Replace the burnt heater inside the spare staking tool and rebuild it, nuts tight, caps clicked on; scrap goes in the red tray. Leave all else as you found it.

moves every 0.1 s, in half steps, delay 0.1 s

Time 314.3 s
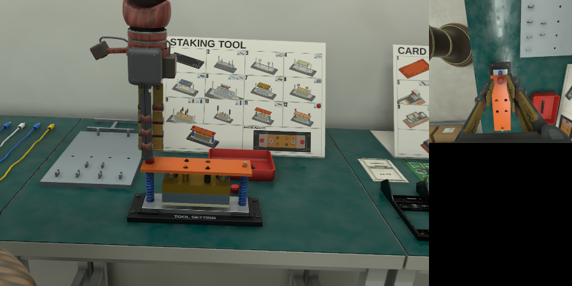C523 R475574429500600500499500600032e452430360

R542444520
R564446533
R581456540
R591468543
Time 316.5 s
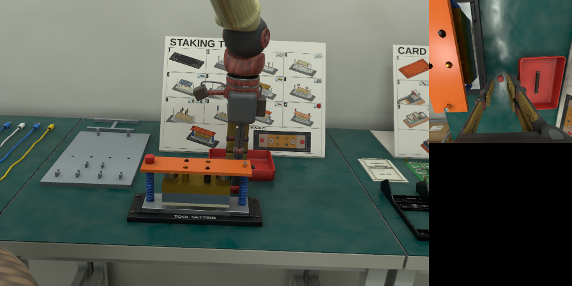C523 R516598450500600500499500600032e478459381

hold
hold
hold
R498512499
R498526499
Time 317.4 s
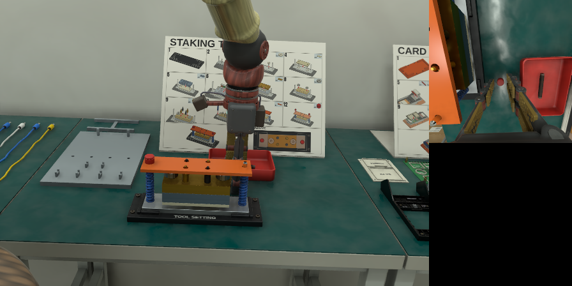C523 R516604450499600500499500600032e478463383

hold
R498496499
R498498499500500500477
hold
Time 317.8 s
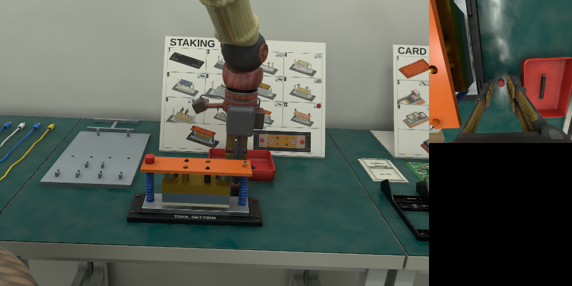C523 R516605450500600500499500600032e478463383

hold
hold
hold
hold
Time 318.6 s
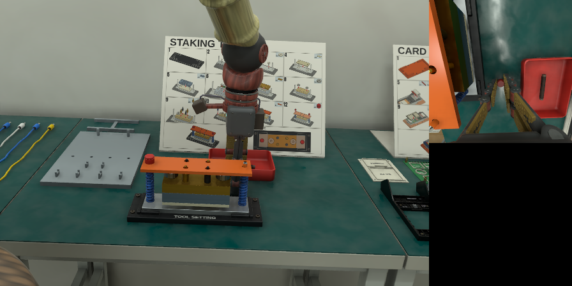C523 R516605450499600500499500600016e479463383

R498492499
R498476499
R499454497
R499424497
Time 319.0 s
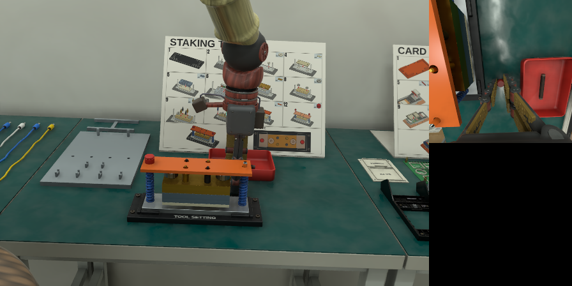C523 R516603450499600500499500600016e478462383

R500402493
R499390486
R501388475
R503394458
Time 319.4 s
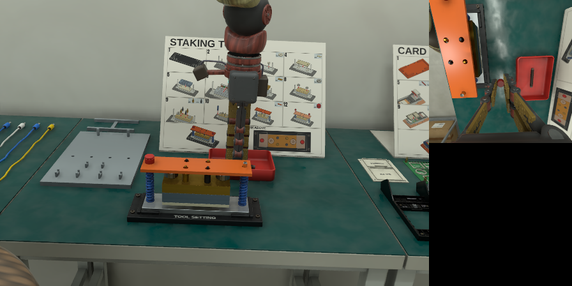C523 R516585449500600501499499600016e475450376

R505408443
R508438431
R508468426
R506498441
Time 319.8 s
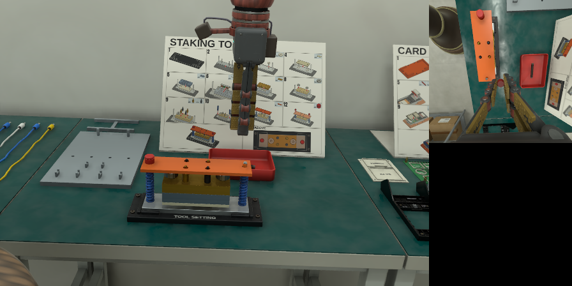C523 R518566438500600501499499600016e472436364

R503514463
R500512484498500499500
hold
hold
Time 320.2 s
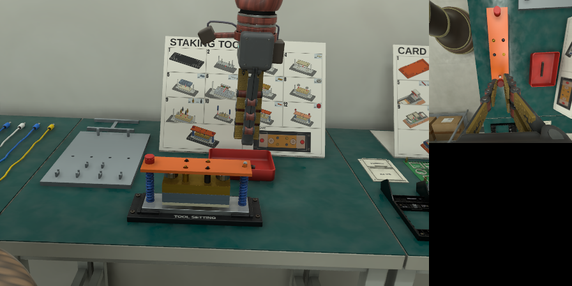C523 R519568429499600500499500600016e472434360

R498496496
hold
hold
R498516496
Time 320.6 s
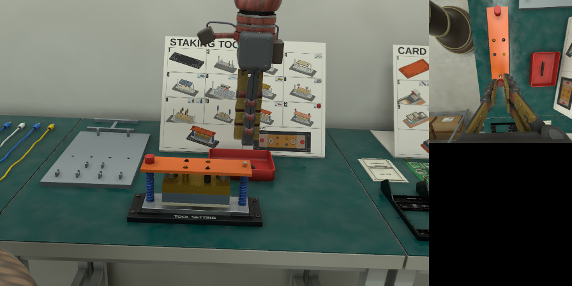C523 R519568429500600500499500600016e472434360

R499534495
R499542495
R499536497
R498528499
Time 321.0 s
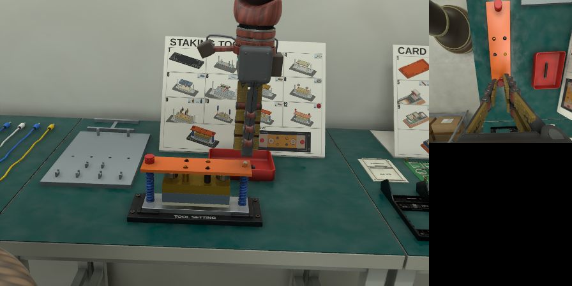C523 R519574429500600500499500600016e474437362

R498518499
R499516497
R499514497
R499510497
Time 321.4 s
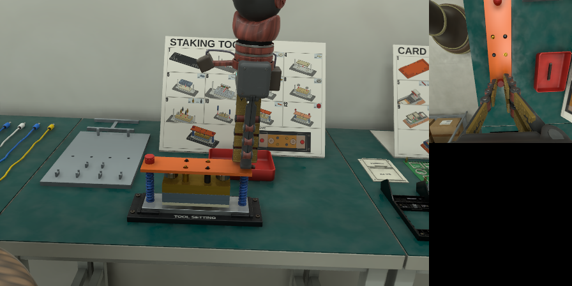C523 R519579429500600500499500600016e475440364

hold
R499504497
R499500497
R499494497
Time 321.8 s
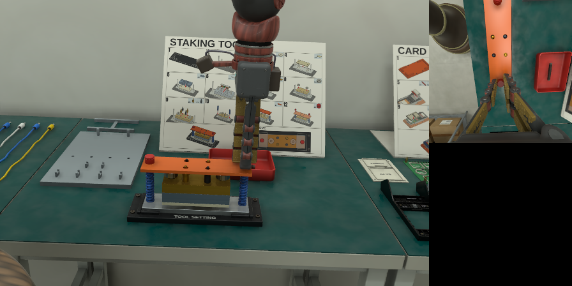C523 R519579429500600500499500600016e475440364

R499492497
hold
R499490497
hold
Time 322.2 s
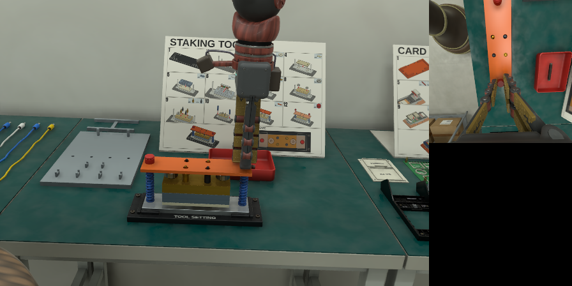C523 R519579429500600500499500600016e475440364

hold
R499490497501500498529
hold
hold
hold
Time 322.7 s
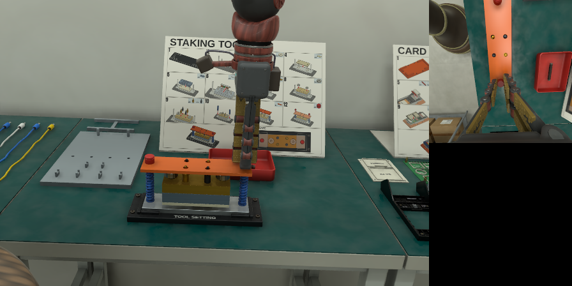C523 R519579429500600500499500600016e475439364

hold
R498498499
hold
hold
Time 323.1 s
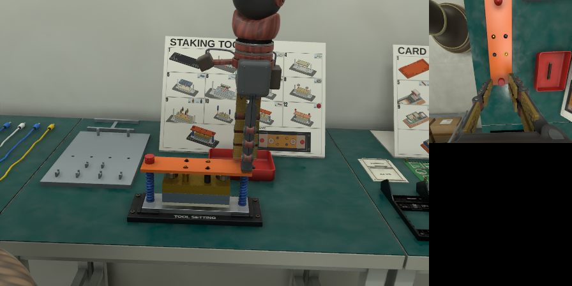C523 R519578429500600500499500600044e475439364

hold
hold
R497488498
R498474499
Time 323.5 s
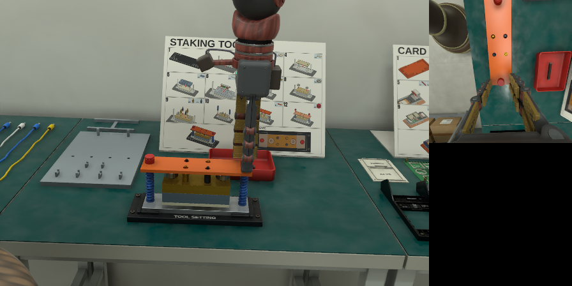C523 R519578429500600500499500600045e475439364

R497456498
R496442495
R490436485
R479440469
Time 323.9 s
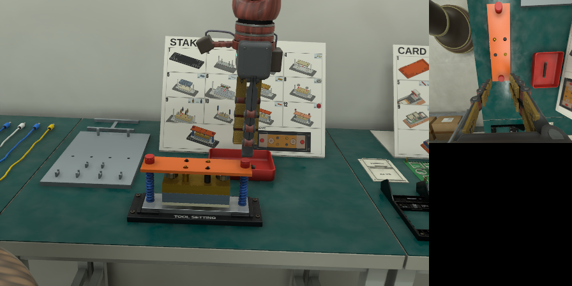C523 R519569428500600500499500600045e472435361

R469450454
R465456449
R468462456
R478470471
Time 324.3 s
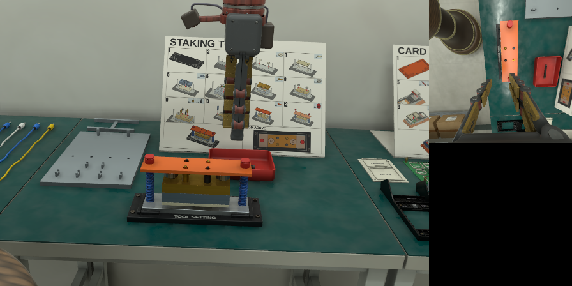C523 R513559419501600501499499600045e466426351

R490480485
R496490495499500502500
R499496497
hold
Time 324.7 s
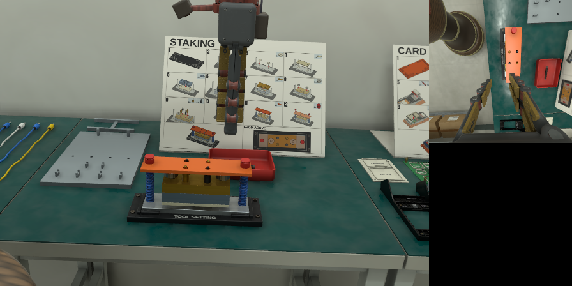C523 R510556416500600500499500600045e463423347

hold
hold
hold
hold
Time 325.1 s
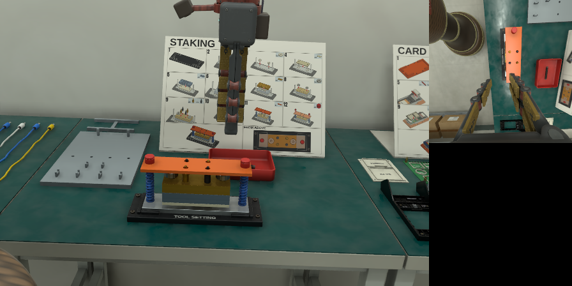C523 R511556416500600500499500600045e463423347

hold
hold
hold
hold
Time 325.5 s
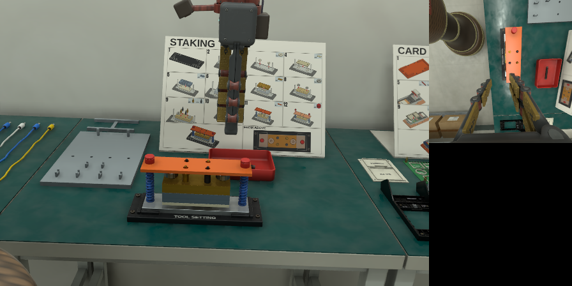C523 R511556416500600500499500600045e463423347

done
